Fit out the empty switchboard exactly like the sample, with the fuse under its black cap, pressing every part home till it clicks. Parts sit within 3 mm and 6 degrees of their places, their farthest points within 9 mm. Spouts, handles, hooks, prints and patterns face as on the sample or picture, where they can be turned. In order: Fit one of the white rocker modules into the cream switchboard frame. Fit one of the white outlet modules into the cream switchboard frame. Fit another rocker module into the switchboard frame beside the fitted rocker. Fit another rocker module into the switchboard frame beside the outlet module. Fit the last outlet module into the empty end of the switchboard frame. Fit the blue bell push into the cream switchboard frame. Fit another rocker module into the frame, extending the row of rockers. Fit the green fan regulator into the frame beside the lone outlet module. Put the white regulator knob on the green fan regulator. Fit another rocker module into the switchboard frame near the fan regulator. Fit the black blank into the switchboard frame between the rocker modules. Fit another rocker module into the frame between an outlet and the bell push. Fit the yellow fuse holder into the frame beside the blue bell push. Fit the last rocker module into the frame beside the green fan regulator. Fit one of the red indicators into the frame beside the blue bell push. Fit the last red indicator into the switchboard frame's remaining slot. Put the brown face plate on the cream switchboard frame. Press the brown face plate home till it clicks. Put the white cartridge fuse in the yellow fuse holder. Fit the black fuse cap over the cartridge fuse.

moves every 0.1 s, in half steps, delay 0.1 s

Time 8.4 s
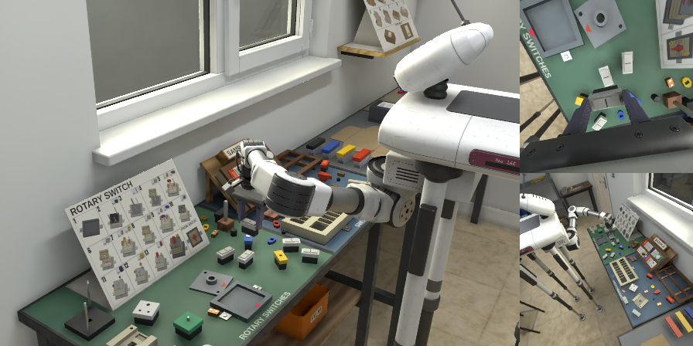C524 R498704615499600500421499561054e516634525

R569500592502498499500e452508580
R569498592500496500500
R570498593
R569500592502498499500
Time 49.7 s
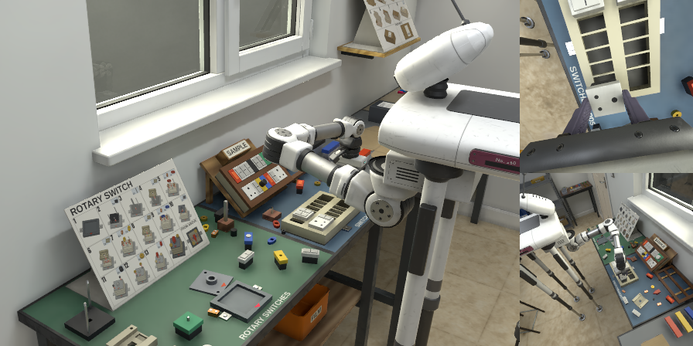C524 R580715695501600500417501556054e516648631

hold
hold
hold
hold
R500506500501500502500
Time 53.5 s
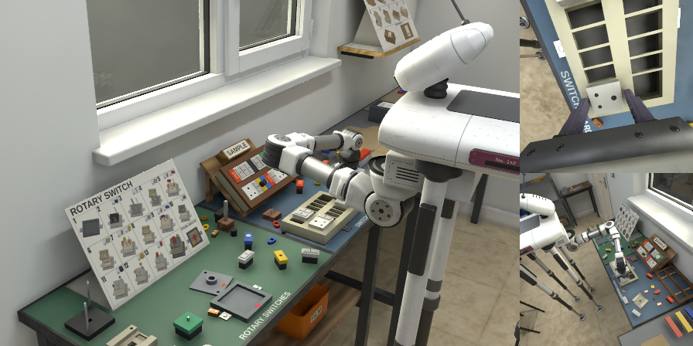C524 R580726695500600500417500556063e516653632

R469440479500510500500
R443444460500518500500
R421460447500526500500
R412478439498530501500
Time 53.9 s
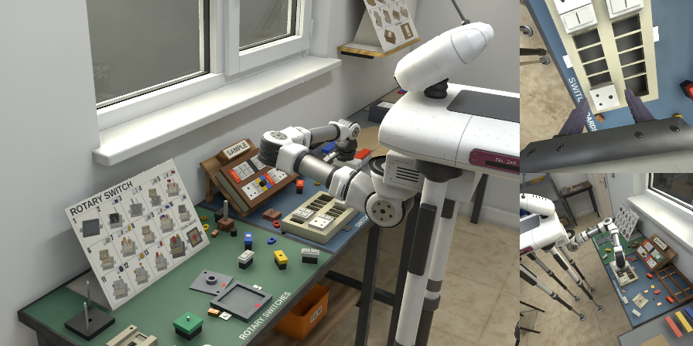C524 R574714690500600501422500562063e511649624

R408492436498530501500
R408498436498530501500
R405500436500530500500
R405502436500532500500
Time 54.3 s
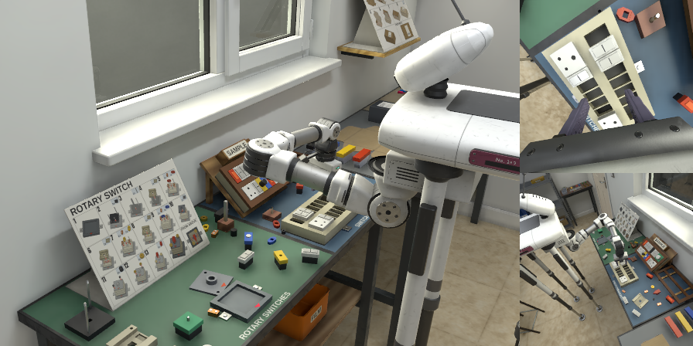C524 R555711677500600501437499578063e501648604

R408502436497532499500
R408500436497530499500
R408500436500530500500
R407500434500532500500
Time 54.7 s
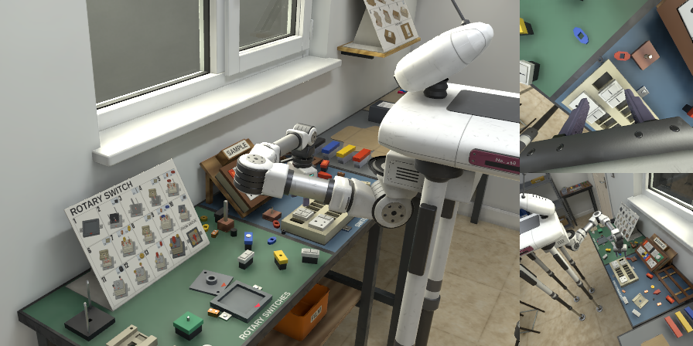C524 R537711666500600500454500589063e496650582

R407500434498532501500
R408500436498530501500
R410504440500530500500
R416510441500528500500e513520432
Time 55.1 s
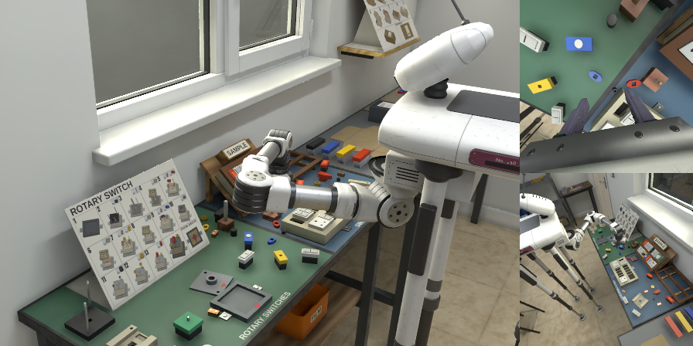C524 R515711651500600500478500597063e497652561

R427516448498524501500e511524444
R441522461498520501500e509522460
R459530474500514500500e507518473
R473540481500510500500
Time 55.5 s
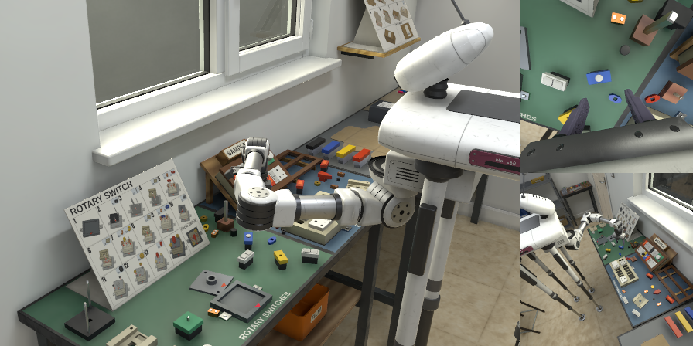C524 R499714640500600500496500600063e499657549

R484542489
R492534495
R499522498
hold
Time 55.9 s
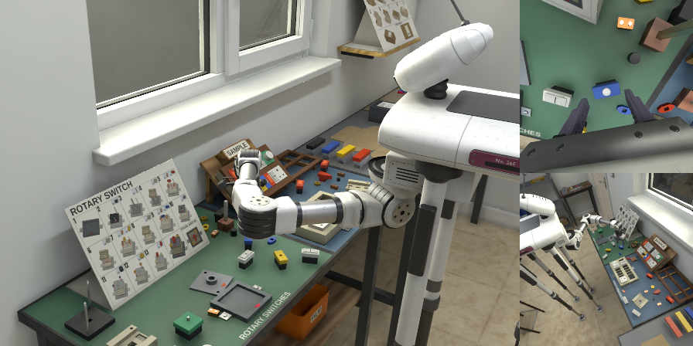C524 R495722637501600500500500600063e500661546

hold
hold
R498508501
R498516501501502502500
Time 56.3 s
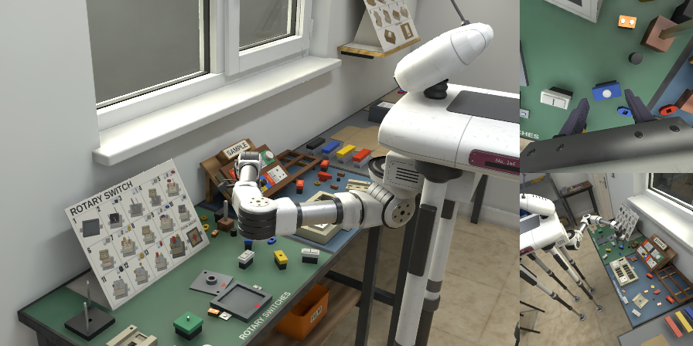C524 R495723637500600500500500600063e500661546

R500526500
R500530500
R500528500
R500520500498500501500
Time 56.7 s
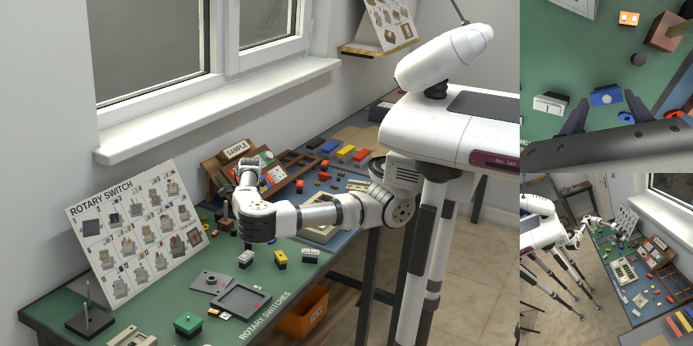C524 R495729637500600501501499600063e500663546

R500512500
R501504502500500500500
hold
R500498500500500500460
R500500500500500500460
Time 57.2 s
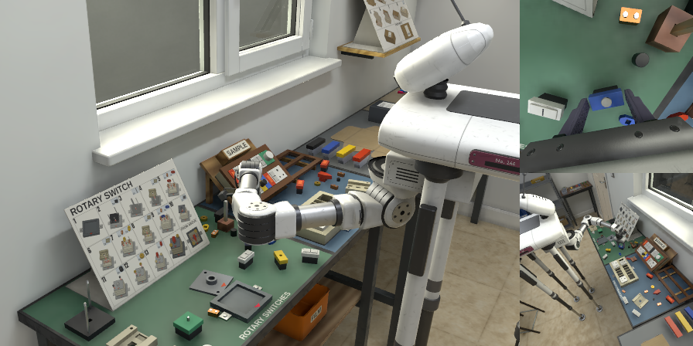C524 R495731638499600500501500600063e499664547

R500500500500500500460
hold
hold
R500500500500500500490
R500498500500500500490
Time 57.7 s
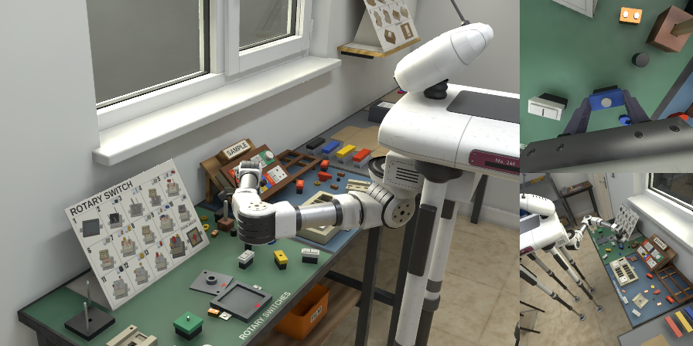C524 R495731638499600500501500600054e499664547

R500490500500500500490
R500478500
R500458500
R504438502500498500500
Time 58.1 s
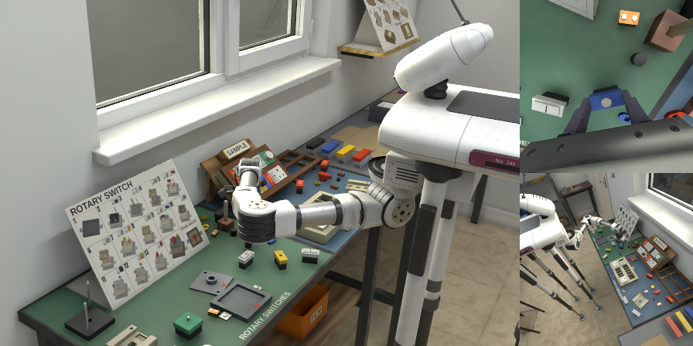C524 R495728638499600500501500600054e499663547

R518422510500492500500
R537416520500486500500
R562430533500478500500
R579450542499470498500
